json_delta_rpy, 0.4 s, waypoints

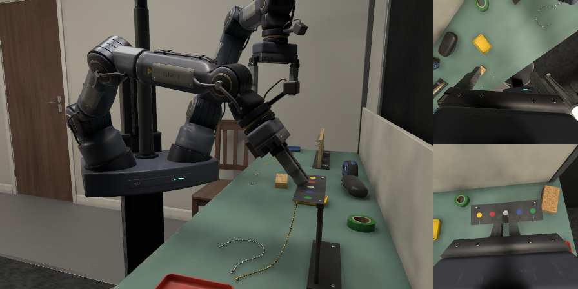R 706 127 166, 44 44 -79, 71 -71 0, 11. L 457 236 323, 0 0 -100, 0 -100 0, 110. Camera 1156 -255 328, -89 42 -17, 42 91 0

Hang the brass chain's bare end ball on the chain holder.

{"right": {"position": {"x": -0.1, "y": 0.1, "z": 0.0}, "rotation": {"roll": 0.0, "pitch": 0.0, "yaw": -0.5}}, "left": {"position": {"x": -0.2, "y": -0.2, "z": 0.1}}}
